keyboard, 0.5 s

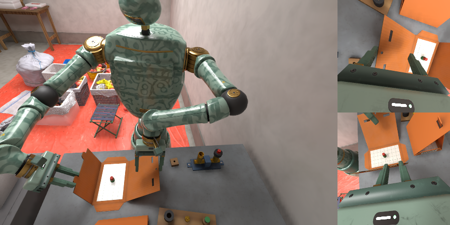R -301 571 256, 70 71 6, 10 -2 -99, 27. L -43 610 330, -5 92 -38, -99 -9 -11, 84. Base. Camera 709, 4 67 74, 100 -6 0

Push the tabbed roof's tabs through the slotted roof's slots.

R> d22 r2 w2 i1 l6 x6 L> a41 r40 s4 x1
